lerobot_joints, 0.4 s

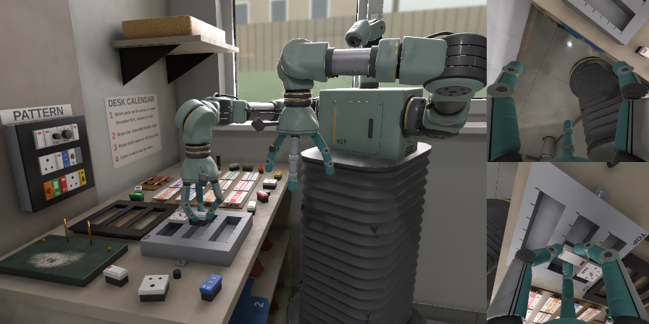R joints 94 22 -92 68 -122 111 -109, 609 -146 81, 0 0 -100, 49 -87 0, 22, tips 0 -18 146, 16 10 146, -18 10 146. L joints 112 20 -95 92 -106 112 -55, 489 56 198, 0 0 -100, 0 -100 0, 142, tips 0 82 147, 71 -41 147, -71 -41 147. Torso joints 243. Base. Camera 1047 458 398, -68 -70 -24, -71 70 -3
{"right_j1.pos": 94.4, "right_j2.pos": 21.9, "right_j3.pos": -92.3, "right_j4.pos": 67.9, "right_j5.pos": -121.9, "right_j6.pos": 110.6, "right_j7.pos": -109.1, "right_grip.pos": 16, "right_thumb_x.pos": 0.0, "right_thumb_y.pos": -17.6, "right_thumb_z.pos": 146.4, "right_index_x.pos": 16.3, "right_index_y.pos": 9.5, "right_index_z.pos": 146.3, "right_middle_x.pos": -18.4, "right_middle_y.pos": 10.4, "right_middle_z.pos": 146.4, "left_j1.pos": 111.9, "left_j2.pos": 19.6, "left_j3.pos": -95.1, "left_j4.pos": 91.9, "left_j5.pos": -106.1, "left_j6.pos": 112.0, "left_j7.pos": -54.8, "left_grip.pos": 100, "left_thumb_x.pos": 0.0, "left_thumb_y.pos": 82.0, "left_thumb_z.pos": 146.6, "left_index_x.pos": 71.1, "left_index_y.pos": -41.0, "left_index_z.pos": 146.5, "left_middle_x.pos": -71.1, "left_middle_y.pos": -41.0, "left_middle_z.pos": 146.5, "t1.pos": 243.1, "forward.pos": 0.0, "left.pos": 0.0, "turn_left.pos": 0.0}

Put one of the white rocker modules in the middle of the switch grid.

{"right_j1.pos": 92.7, "right_j2.pos": 21.9, "right_j3.pos": -91.7, "right_j4.pos": 67.9, "right_j5.pos": -122.8, "right_j6.pos": 109.8, "right_j7.pos": -109.1, "right_grip.pos": 5, "right_thumb_x.pos": 0.0, "right_thumb_y.pos": -10.3, "right_thumb_z.pos": 143.4, "right_index_x.pos": 4.9, "right_index_y.pos": 4.0, "right_index_z.pos": 140.8, "right_middle_x.pos": -7.6, "right_middle_y.pos": 4.8, "right_middle_z.pos": 141.4, "left_j1.pos": 111.9, "left_j2.pos": 19.6, "left_j3.pos": -95.1, "left_j4.pos": 91.9, "left_j5.pos": -106.1, "left_j6.pos": 111.9, "left_j7.pos": -54.7, "left_grip.pos": 100, "left_thumb_x.pos": 0.0, "left_thumb_y.pos": 82.0, "left_thumb_z.pos": 146.6, "left_index_x.pos": 71.1, "left_index_y.pos": -41.1, "left_index_z.pos": 146.5, "left_middle_x.pos": -71.1, "left_middle_y.pos": -41.0, "left_middle_z.pos": 146.5, "t1.pos": 243.8, "forward.pos": 0.0, "left.pos": 0.0, "turn_left.pos": 0.0}
